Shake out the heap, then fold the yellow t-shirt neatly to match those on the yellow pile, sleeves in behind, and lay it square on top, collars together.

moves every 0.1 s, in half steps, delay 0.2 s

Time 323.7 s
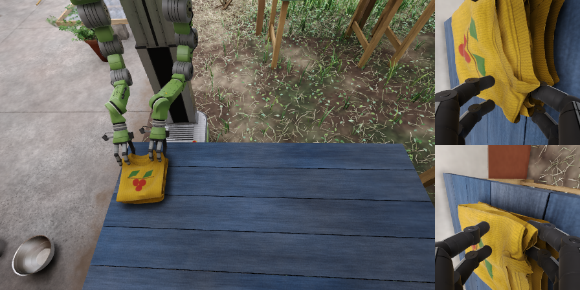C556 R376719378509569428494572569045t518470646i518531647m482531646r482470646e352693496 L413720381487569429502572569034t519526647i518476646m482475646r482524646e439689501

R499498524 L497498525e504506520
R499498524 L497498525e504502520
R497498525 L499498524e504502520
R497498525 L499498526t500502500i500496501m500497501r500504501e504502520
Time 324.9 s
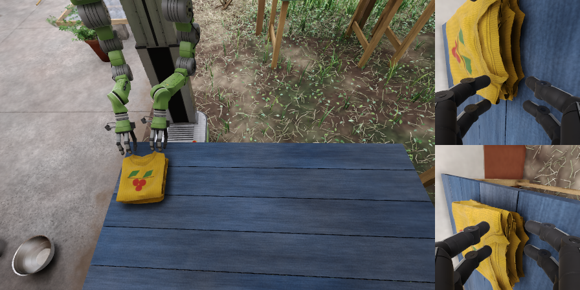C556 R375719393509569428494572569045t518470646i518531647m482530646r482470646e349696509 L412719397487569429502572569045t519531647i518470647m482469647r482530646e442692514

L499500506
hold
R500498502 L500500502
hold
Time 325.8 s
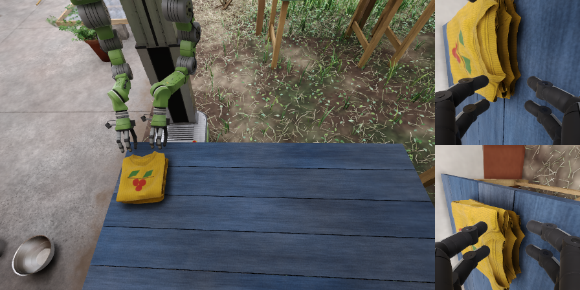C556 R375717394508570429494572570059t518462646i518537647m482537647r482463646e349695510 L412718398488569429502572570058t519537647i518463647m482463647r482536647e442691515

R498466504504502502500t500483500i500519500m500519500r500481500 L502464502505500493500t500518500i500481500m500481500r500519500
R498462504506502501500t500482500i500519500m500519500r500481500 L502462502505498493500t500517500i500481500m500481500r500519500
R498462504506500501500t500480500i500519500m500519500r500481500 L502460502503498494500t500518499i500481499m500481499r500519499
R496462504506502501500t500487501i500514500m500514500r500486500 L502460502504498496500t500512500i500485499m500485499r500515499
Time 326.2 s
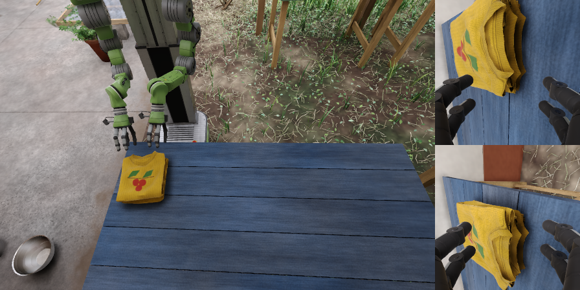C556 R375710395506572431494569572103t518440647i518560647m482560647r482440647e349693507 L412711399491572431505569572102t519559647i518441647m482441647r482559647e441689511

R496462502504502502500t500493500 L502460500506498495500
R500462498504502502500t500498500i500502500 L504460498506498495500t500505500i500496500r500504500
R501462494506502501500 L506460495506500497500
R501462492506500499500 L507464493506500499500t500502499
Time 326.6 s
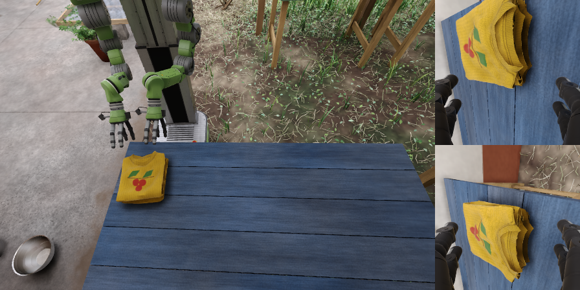C556 R374702395505575433495567574126t518427647i518574647m482574647r482426647e351691503 L413702398495575434506567574126t519572647i518426646m482426646r482574646e439686507

R501462492506500501500 L509462491506498501500
R501460492506500501500 L509462491506498499500t500499500
R501462492506500499500e510482465 L509460491506500499500
R501462492506502499500e510484461 L507462491506500499500
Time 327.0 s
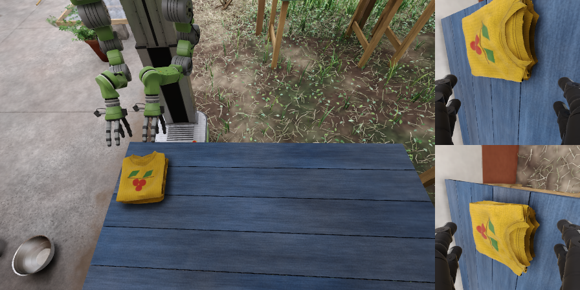C556 R374694393504578437494563577126t518426647i518574647m482574647r482426647e353686496 L415694396496578437506563577126t519574646i518426647m482426646r482574646e438682501

R501462492506502501500e510478463 L507462491506498499500
R501464492506500501500 L509462491506498499500e494480464
R501462492506500499500 L509462491506500499500
R501462492506502499500 L507462491506500499500
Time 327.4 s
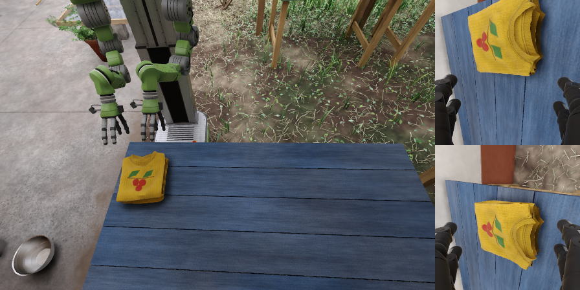C556 R374686391504580441495559580126t518426647i518574647m482574647r482426647e355682488 L417686394496581441505559580126t519574647i518426647m482426646r482574646e437677494

R501460492506502501500 L507462493506498499500
R501462494506500501500 L507462493506498499500
R501462492506500499500 L507462491506500499500
R501462492506502499500 L507462491506500499500
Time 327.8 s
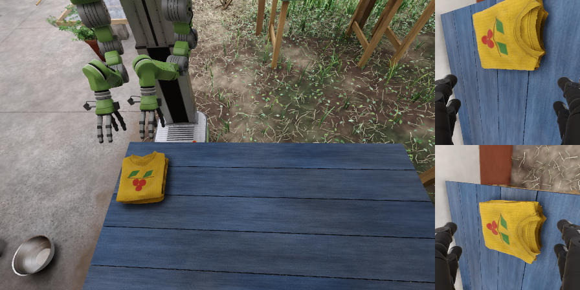C556 R375679389503583445495555583126t518426647i518574647m482574647r482426647e357675481 L418678392497583445505555583126t519574647i518426647m482426646r482574646e436671487

R501462492506502501500 L509462493506498499500
R501462492504500502500 L509462493506498499500
R501460492504500500500 L507462491506500501500
R501462494506500499500 L507462491506500501500
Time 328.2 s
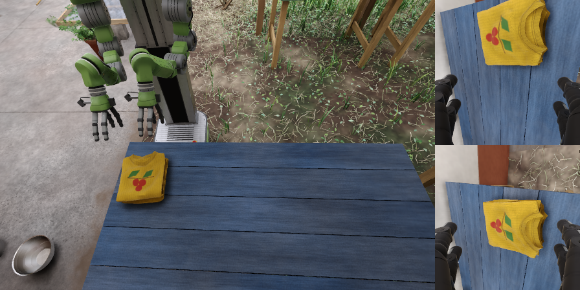C556 R375671387502586449496552586126t518426647i518574647m482574647r482426647e358667475 L420670390498586449505551586126t519574647i518426647m482426646r482574646e435663482

R501466494506500499500 L507466493504498500500
R501470494504502500500 L506470495504500500500
R500478496502502502500 L504476498502500500500
R500484500502500502500 L504484498502500500500
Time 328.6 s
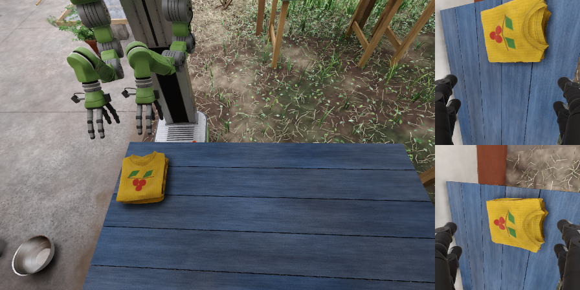C556 R375663385502588452497548588126t518426647i518574647m482574647r482426647e359660470 L422663387498588452504548588126t519574647i518426647m482426646r482574646e435656477

R502490502 L502490500
hold
hold
R498500502
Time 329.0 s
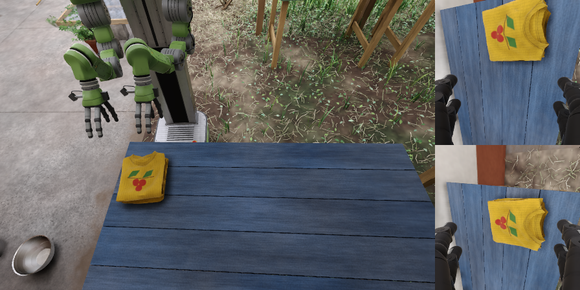C556 R375661384502588453496547588126t518426647i518574647m482574647r482426647e359657469 L422661387498588453504547588126t519574647i518426647m482426646r482574646e435654476

hold
hold
hold
hold
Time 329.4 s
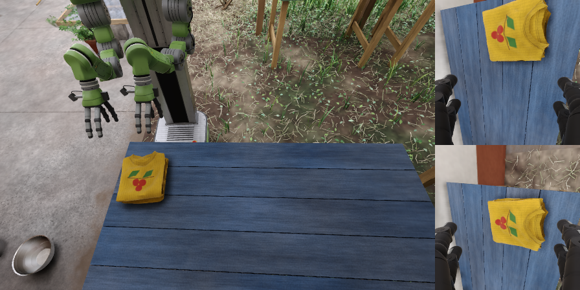C556 R375661384502588453496547588126t518426647i518574647m482574647r482426647e359657469 L422661387498588453504547588126t519574647i518426647m482426646r482574646e435654476

hold
hold
hold
hold
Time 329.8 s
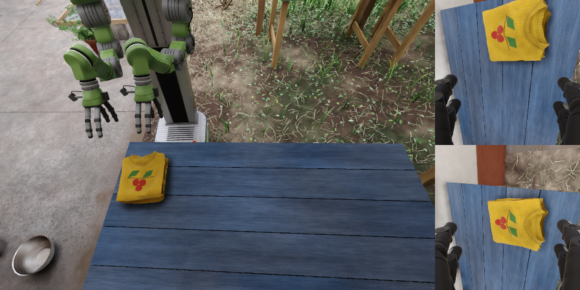C556 R375661384502588453496547588126t518426647i518574647m482574647r482426647e359657469 L422661387498588453504547588126t519574647i518426647m482426646r482574646e435654476

done
